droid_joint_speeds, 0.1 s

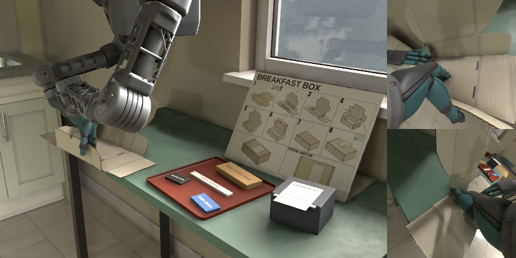R joints -37 29 10 116 54 -96 -121, 181 -343 820, 8 -12 -99, -58 80 -14, 28, tips 56 104 74, 26 143 98, 4 152 105, -18 144 97. L joints 29 13 -89 102 42 -70 -36, 184 -97 831, 14 20 -97, 52 82 24, 96, tips 16 8 123, 21 -104 125, 4 -107 125, -13 -107 122. Torso joints 482. Base. Camera 508 1123 1330, -48 -81 -33, -86 51 0

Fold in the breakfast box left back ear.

[0.01, 0.05, -0.09, 0.04, -0.06, -0.06, -0.10, 0.72, 0.000, 0.000, 0.000, 0.000, 0.000, 0.000, 0.000, 0.000, 0.000, 0.000, 0.000, 0.000, 0.00, -0.01, 0.00, -0.01, 0.00, 0.00, 0.00, 0.00, 0.000, 0.000, 0.000, 0.000, 0.000, 0.000, 0.000, 0.000, 0.000, 0.000, 0.000, 0.000, 0.001, 0.000, 0.000, 0.00]
